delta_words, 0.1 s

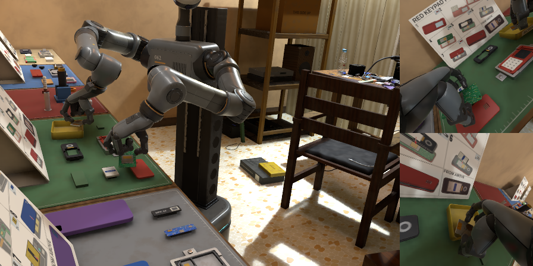R -378 404 1140, -1 100 0, -93 -1 36, 16, tips 17 24 108, 26 68 109, 6 44 67, -13 41 60. L -175 405 901, -2 99 11, 96 -1 27, 21, tips 17 -20 107, 26 -71 109, 6 -44 66, -13 -42 59. Base. Camera 450, 2 34 94, 100 -6 0

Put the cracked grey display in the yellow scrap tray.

R left 23 away 10 cw 8 close 2t500501499i500497500m500500500r500500500 L right 0 tipaway 0 close 15t501497499i500503499m500500501r500500500 B500500500
